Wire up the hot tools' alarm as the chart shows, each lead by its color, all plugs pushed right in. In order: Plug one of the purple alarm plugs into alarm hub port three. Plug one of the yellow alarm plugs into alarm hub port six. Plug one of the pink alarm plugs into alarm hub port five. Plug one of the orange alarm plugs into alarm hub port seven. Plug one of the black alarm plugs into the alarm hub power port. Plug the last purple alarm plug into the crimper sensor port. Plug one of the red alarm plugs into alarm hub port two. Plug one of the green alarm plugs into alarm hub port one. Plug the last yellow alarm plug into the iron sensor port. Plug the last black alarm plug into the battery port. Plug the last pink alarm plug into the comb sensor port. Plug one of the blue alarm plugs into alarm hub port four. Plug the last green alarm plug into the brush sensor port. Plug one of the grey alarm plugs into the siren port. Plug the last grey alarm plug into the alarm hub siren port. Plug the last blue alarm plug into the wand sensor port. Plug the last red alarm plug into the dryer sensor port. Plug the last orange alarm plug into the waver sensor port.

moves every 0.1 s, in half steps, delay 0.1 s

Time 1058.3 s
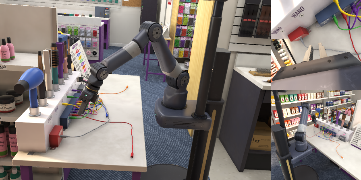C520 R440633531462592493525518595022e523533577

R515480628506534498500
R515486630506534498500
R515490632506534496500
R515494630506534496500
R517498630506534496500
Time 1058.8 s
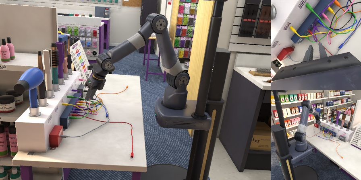C520 R444629569465593510556512582022e529526590

R517500630506534496500
R517502628506534496500
R516512622506532496500
R516522616506530496500
R514534604504528496500
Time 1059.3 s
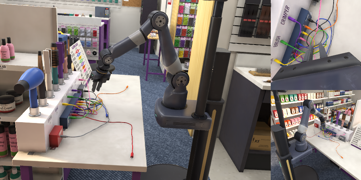C520 R448631599473594522576507564022e529524599

R512542592502524496500
R512548582502522496500
R511550574504520496500
R511554572504518498500
R511550566502518498500
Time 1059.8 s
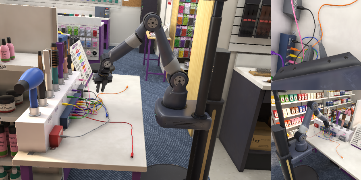C520 R451644623482594529589502547022e520529607

R509530542
hold
R502500500
hold
hold
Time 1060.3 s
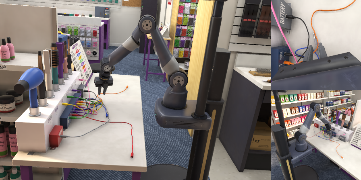C520 R452649630485594531591501541022e517531609

hold
hold
R500498500
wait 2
R502500500
hold
R508504486492500496495
R519514462476500488500
R525524451468498485495
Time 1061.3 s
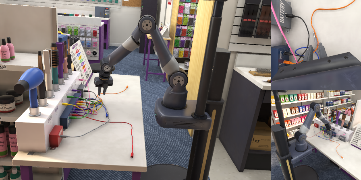C520 R453651626489597523591501541017e517531609

R521534458470498489500
R515540470478498492500
R510544486488500494500
R502534502494500496500
R492516518
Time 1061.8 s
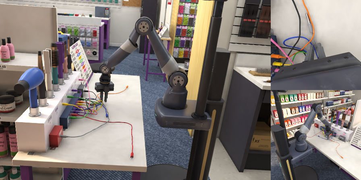C520 R457661619496600507591501542015e511536611

R489502528
R487500530
R487500530
R487500530
R489500532
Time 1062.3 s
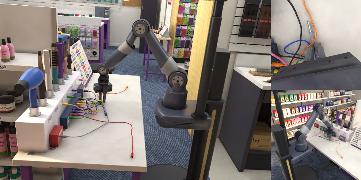C520 R453662626496600506591501542015e509538615

R489500532
R491500526506500504500
R494502516518500508500
R498500508528500513500
R500500504536500517500
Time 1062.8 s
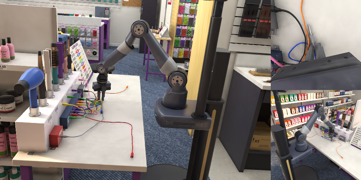C520 R450662632492599514591501542015e509538615

R500500500530500515500
R500502498516500508500
R500502500
hold
hold
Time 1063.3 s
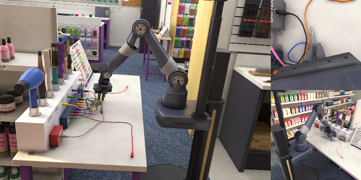C520 R450661633484594531591502542015e509538611

hold
hold
hold
R496500508500508500500
R492496514500514500500
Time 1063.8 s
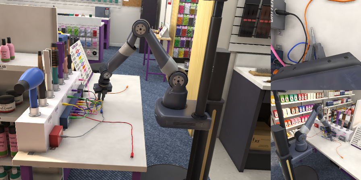C520 R450661633484594531591501542015e509538611

R488500520500516500500
R490504520500516500500
R494504512
hold
hold
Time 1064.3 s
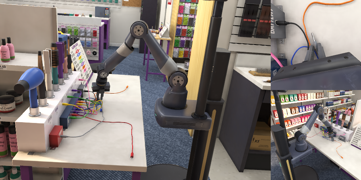C520 R448661636488594532595501531015e507540613

R500500508
R498500514
R498504512
R500506506
hold
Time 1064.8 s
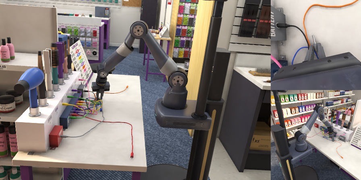C520 R447661638488594532595502531015e507540614

hold
R500498502
R500490504
R498492508
R498496512
R500506508
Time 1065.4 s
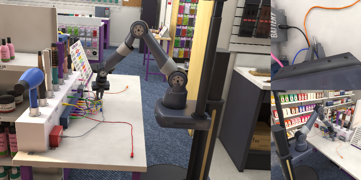C520 R447660640488594532595501531015e507540614

R500510502
R502508500
hold
R504498494
R506498488
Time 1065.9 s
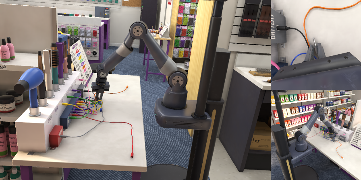C520 R447662640488594532595501531015e506541614

R506498486
R506500488
hold
hold
hold
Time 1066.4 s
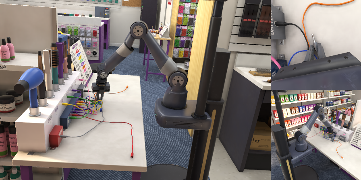C520 R448662637488594533595501531015e506540613

R502500500
R504500500500500500485
hold
hold
hold
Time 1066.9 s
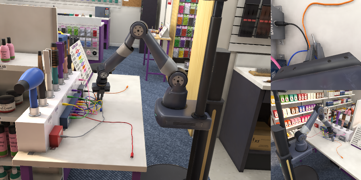C520 R448662637488594533595501531011e507540613

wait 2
R504458498500496500500
R510416494500490500500
R526396485500470500500
R542404475500448498500
R551420467500432500500
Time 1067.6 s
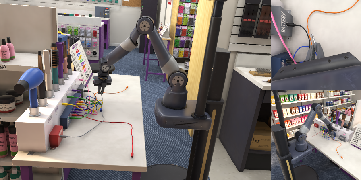C520 R452645635483594530589501546011e523527611

R559444461500422500500
R563484459500420500500
R563518457498420498500
R561548451498424498500
R559562441500432500500
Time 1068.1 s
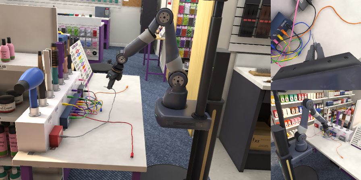C520 R468639623467594511535501594011e541519610

R550552423500448500500
R544532399500464500500
R536512385498482500500
R528500381498494500500
R520494380
